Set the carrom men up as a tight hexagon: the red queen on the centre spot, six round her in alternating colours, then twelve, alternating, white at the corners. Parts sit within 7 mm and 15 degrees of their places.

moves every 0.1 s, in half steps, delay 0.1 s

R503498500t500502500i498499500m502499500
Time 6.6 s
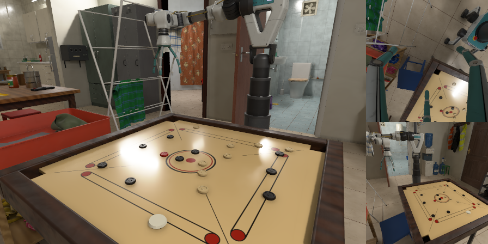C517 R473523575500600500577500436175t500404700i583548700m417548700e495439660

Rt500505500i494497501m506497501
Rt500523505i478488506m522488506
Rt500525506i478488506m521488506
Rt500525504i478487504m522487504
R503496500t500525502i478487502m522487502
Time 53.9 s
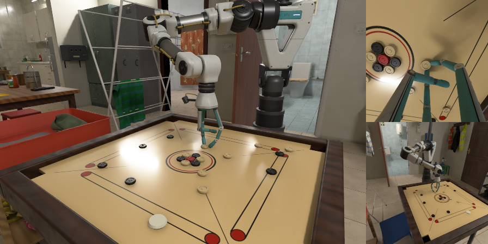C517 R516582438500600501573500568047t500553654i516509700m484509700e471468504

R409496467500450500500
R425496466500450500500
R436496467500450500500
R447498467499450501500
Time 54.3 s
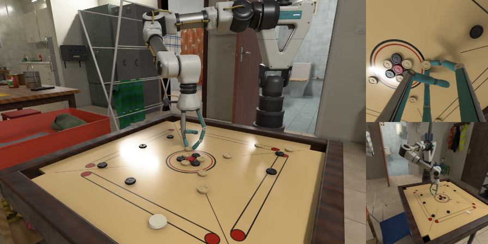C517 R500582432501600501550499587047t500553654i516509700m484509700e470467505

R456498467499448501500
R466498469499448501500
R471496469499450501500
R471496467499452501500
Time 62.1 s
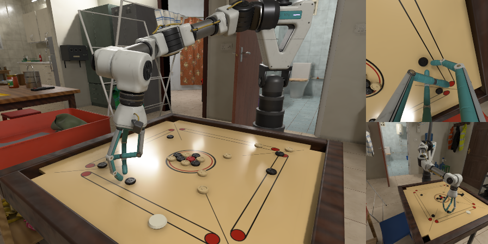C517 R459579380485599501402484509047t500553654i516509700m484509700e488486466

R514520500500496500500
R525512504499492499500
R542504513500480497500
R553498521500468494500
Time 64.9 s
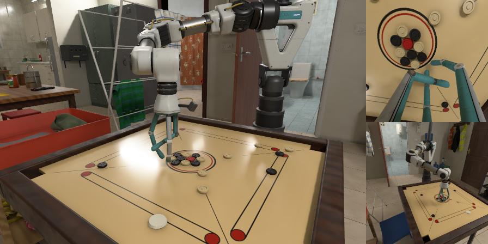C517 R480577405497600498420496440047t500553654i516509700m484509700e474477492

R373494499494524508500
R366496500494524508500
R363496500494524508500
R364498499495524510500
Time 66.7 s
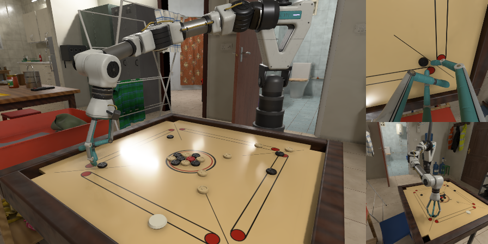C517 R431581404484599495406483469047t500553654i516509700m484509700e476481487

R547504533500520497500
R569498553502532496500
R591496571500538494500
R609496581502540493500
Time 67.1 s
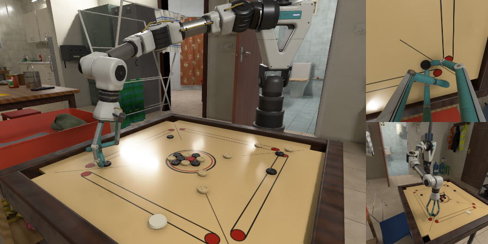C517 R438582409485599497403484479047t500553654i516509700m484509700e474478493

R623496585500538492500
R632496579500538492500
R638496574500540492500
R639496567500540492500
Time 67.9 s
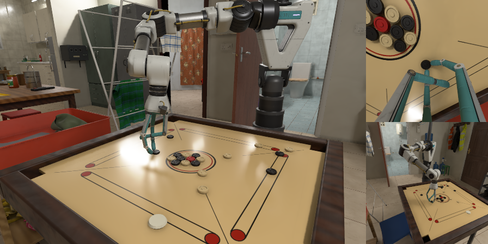C517 R479582430491600501403491523047t500553654i516509700m484509700e470465506

R621496521499552493500
R610496512499552493500
R595496504497552494500
R582496497499552496500
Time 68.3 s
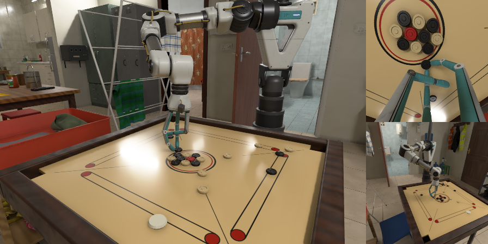C517 R498582433496600502413495548047t500553654i516509700m484509700e471468504

R568496494497552497500
R557496490499554499500e506524478
R550498489499554499500e505518479
R541498489499554499500
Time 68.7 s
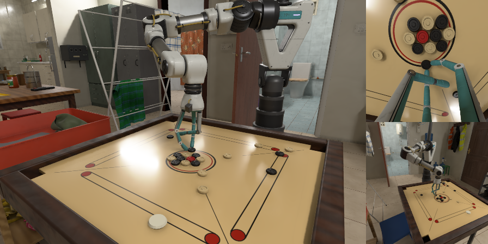C517 R508582432498600502430497571047t500553654i516509700m484509700e471472501

R534498487499552499500
R530498488499552499500
R524496488499552499500
R522498488499552499500
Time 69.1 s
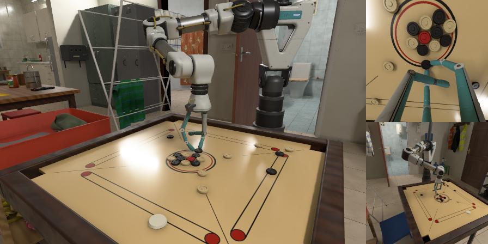C517 R514582430499600502452498588047t500553654i516509700m484509700e472474499

R519498488500552500500
R517498489499552501500
R516498488499552501500
R515496486499552501500
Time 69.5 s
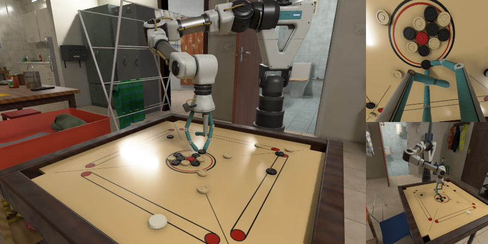C517 R516582428500600502479498598047t500553654i516509700m484509700e473476497

R513496488500552500500
R510496485500552500500
R509498478499552499500
R509498469497548500500
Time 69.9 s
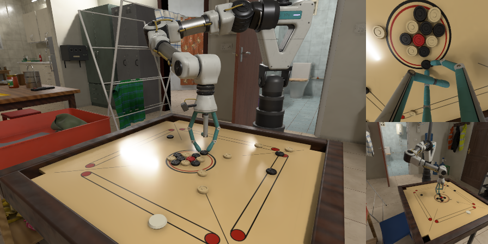C517 R518582425500600502507498600047t500553654i516509700m484509700e474479495

R507498466497540500500
R502496470499528501500
R501496480499518501500
hold
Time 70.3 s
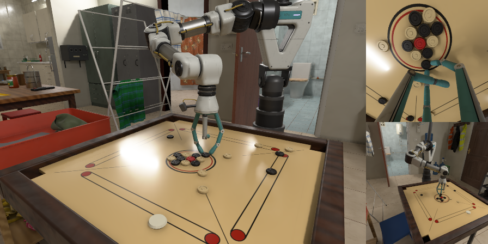C517 R519582420500600501528499596047t500553654i516509700m484509700e475481492

hold
hold
hold
R508484509500504500500
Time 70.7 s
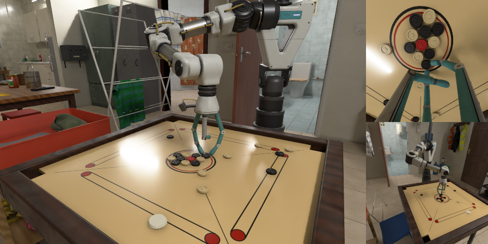C517 R519582419500600500530500595047t500553654i516509700m484509700e475481492

R519470515500510500500
R543464514500522500500
R570468511500532500500
R597478507500540500500
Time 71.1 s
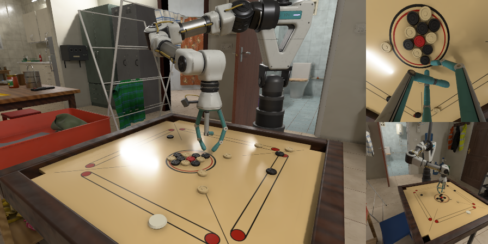C517 R524578421500600500539500592047t500553654i516509700m484509700e475481492

R616488504500542500500
R629494503500544500500
R634496503500544500500
R634496503500544500500e550562431
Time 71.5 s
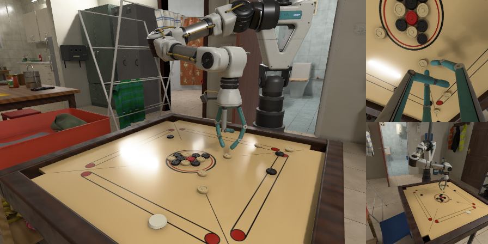C517 R542577421500600500559500581047t500553654i516509700m484509700e480490484

R636496504500544500500
R636498504500544500500
R634498503500544500500
R634500503500544500500
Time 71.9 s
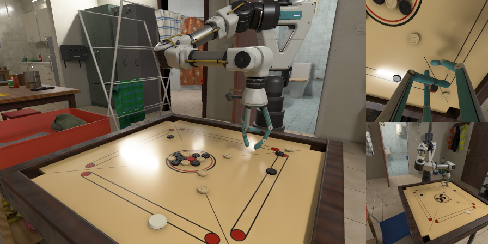C517 R563576422500600500576500565047t500553654i516509700m484509700e490500472

R633504504500544500500
R624508504500544500500
R607510503500542500500
R574508502500532500500
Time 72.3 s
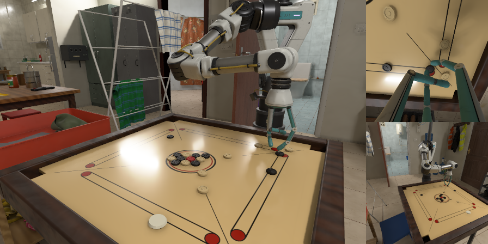C517 R582578422500600500589500545047t500553654i516509700m484509700e504511463

hold
hold
hold
hold
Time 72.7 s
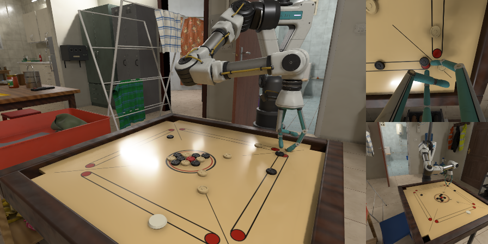C517 R587579422500600500593500538047t500553654i516509700m484509700e507513461

hold
R503510503
R501520504
R493522501
R479514495499502501500
R452506482499506501500
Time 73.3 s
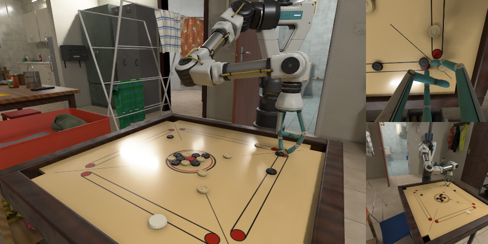C517 R587581422500600500593500538047t500553654i516509700m484509700e507514462

R429502471499512501500
R404500459500516500500
R388498454500520500500
R376496452500522500500
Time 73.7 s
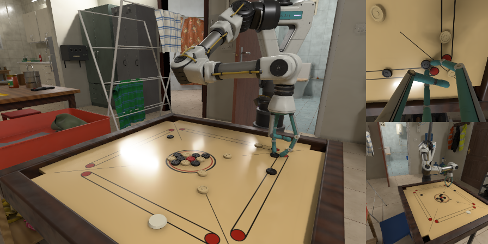C517 R573582416500600500595500531047t500553654i516509700m484509700e500510467

R370496452500524500500
R366498456500524500500
R365498462500524500500
R364496466499524501500
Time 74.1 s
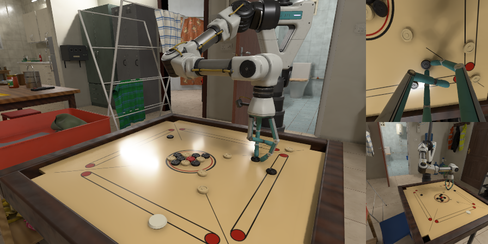C517 R555582410500600501598500520047t500553654i516509700m484509700e491503473

R365496473499524501500
R368496482499522501500
R375498486499520501500
R391496492499518501500
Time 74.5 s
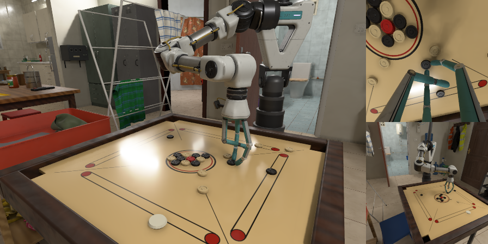C517 R534582406500600501600500508047t500553654i516509700m484509700e485497480

R410496494499516501500
R435496498500512500500
R456498500
R474498502500504500500
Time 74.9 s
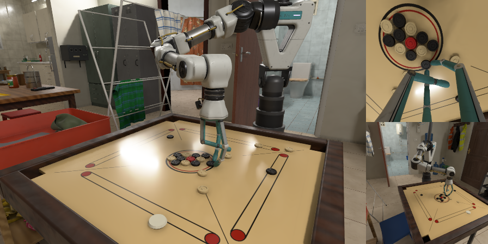C517 R520582404500600500600500500047t500553654i516509700m484509700e482493484

hold
R499496501
hold
hold
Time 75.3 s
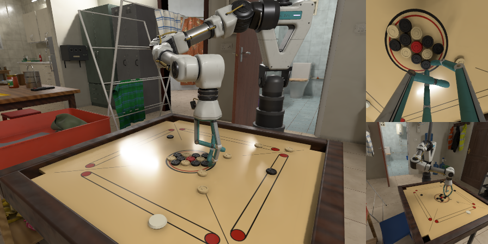C517 R518582404500600500600500498047t500553654i516509700m484509700e481493484

R513482505499496501500
R522468509500490500500
R542462521500482500500e493482501
R558466536500474500500
R579480552500470500500
